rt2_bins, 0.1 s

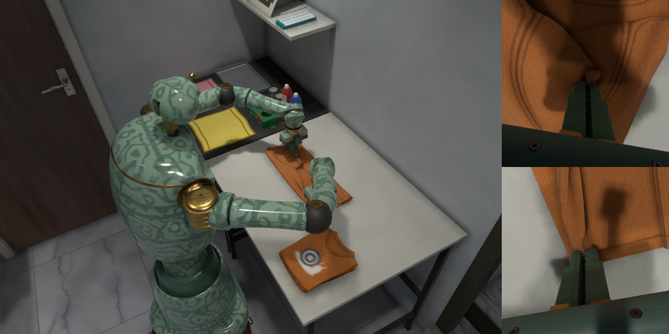R 519 -201 831, 0 0 -100, 100 0 0, 3. L 594 114 831, -1 0 -100, 100 -1 -1, 3. Base. Camera -41 -961 1990, 26 66 -70, 89 -44 -8

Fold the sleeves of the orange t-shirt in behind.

0 130 128 128 128 128 128 209 130 128 128 128 128 128 200 128 128 128
